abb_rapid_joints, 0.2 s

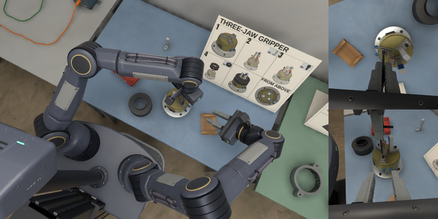R joints 42 10 4 98 32 87 56, 377 -312 1089, 17 80 -57, 98 -21 0, 28. L joints -33 58 43 60 -43 93 -131, 401 -184 1083, 0 0 -100, 39 92 0, 4. Torso joints 519. Base. Camera 120 -241 1915, 23 12 -96, 46 -89 0
T_ROB_R: MoveAbsJ [41.9,9.6,4.0,98.3,32.3,86.8,56.0], vmax, fine, tool0;
T_ROB_R: g_MoveTo 28.5;
T_ROB_L: MoveAbsJ [-33.2,58.4,42.8,59.6,-43.4,93.0,-131.4], vmax, fine, tool0;
T_ROB_L: g_MoveTo 4.4;
Set_torso [519.4];
Set_base [0.0,0.0,0.0];

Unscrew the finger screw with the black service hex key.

T_ROB_L: MoveAbsJ [-32.8,58.8,42.5,60.4,-43.6,91.9,-131.2], vmax, fine, tool0;
T_ROB_L: g_MoveTo 0.1;
Set_base [0.1,0.0,0.0];
